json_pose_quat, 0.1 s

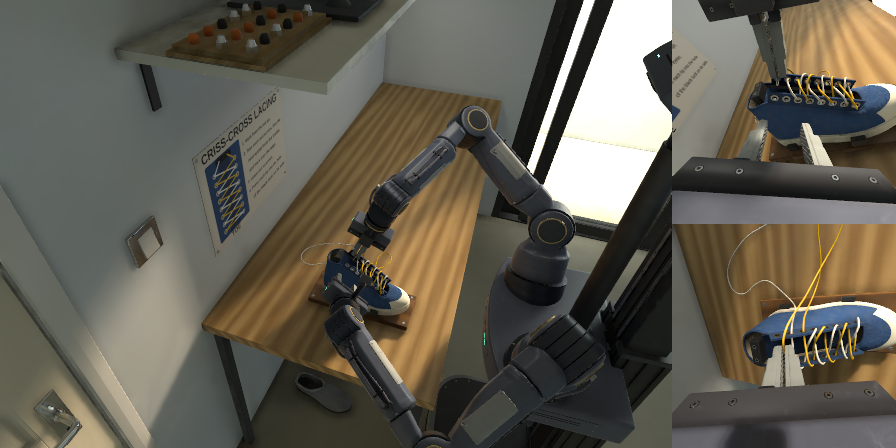R 549 -48 189, 35 -3 -93, -93 8 -36, 3. L 558 48 157, 22 -88 -41, -83 6 -56, 42. Base. Camera 363 818 1047, 21 -73 -65, -96 -28 0
{"right": {"position": [0.549, -0.048, 0.189], "rotation": [0.124, -0.667, 0.723, -0.132], "gripper": 0.003}, "left": {"position": [0.558, 0.048, 0.157], "rotation": [0.175, 0.458, -0.705, 0.512], "gripper": 0.042}, "base": [0.000, 0.000, 0.000]}

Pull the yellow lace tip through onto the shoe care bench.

{"right": {"position": [0.551, -0.048, 0.186]}, "left": {"gripper": 0.036}}
